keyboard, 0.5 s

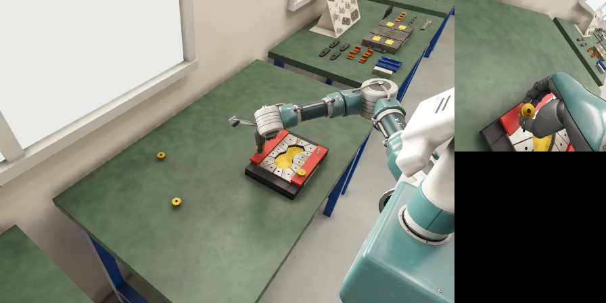R 133 761 827, 1 100 0, 13 0 99, 21, tips 15 26 124, 23 62 125, 6 64 125, -10 43 56, -22 42 51. Base. Camera 1696, 2 69 72, 100 -2 0

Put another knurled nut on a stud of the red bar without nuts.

> a1 f4 s1 x15
